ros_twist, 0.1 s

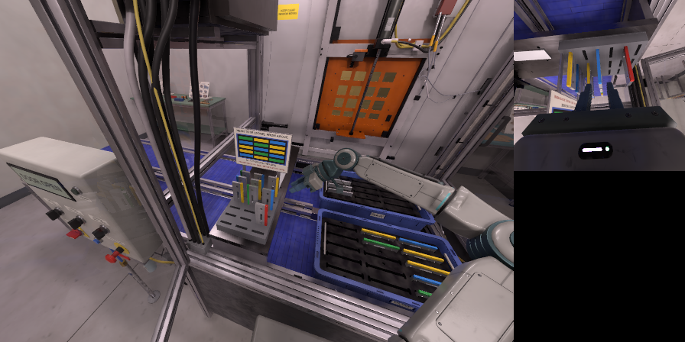R 550 177 1163, 4 70 -72, -100 6 0, 27. Base. Head 16 35. Camera 8 174 1614, 78 23 -58, 28 -96 0

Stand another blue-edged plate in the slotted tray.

twist: {linear: {x: 0.015, y: 0.238, z: -0.030}, angular: {x: 0.27, y: -0.02, z: -0.02}}
gripper: {position: 0.027}
cmd_vel: {linear: {x: 0.000, y: 0.000}, angular: {z: 0.00}}
head: {pan: 0.00, tilt: 0.00}
